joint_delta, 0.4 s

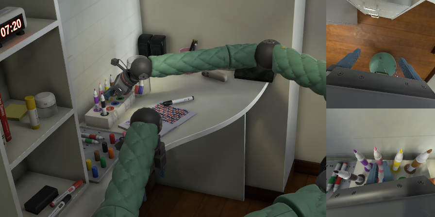R joints 85 44 -86 81 59 -42 30, 1078 -284 842, 77 19 -60, 29 -96 6, 15. L joints 88 53 -80 126 94 -98 74, 613 187 866, 0 0 -100, 0 -100 0, 110. Torso joints 462. Base. Camera 9 1191 1768, 42 -77 -49, -89 -45 -7

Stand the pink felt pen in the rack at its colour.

R496500500499497503501485 B500500500
